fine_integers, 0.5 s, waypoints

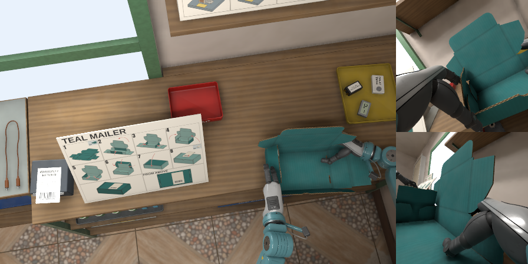R 634 -70 829, 4 83 -56, 75 34 56, 70, tips 26 7 121, 21 92 125, 4 92 125. L 532 125 883, 50 -20 -84, -86 -7 -50, 96, tips 15 12 123, 21 -95 127, 4 -106 125. Base. Camera 322 394 2196, 30 -4 -95, -16 -99 0
63440,-6987,82863,-10564,-22606,-12252,7001,2635,689,12122,2073,9227,12510,395,9154,12538,53223,12451,88348,-20130,19736,-7595,9600,1510,1236,12297,2089,-9522,12679,393,-10591,12543,0,0,0

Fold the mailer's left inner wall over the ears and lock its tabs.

63049,-6505,81280,-10524,-22849,-12293,8630,713,-907,11915,2106,9252,12478,400,9177,12539,55618,11553,88477,-19119,21689,-7367,9600,1510,1148,12392,2153,-10426,12487,393,-10444,12540,7,13,1
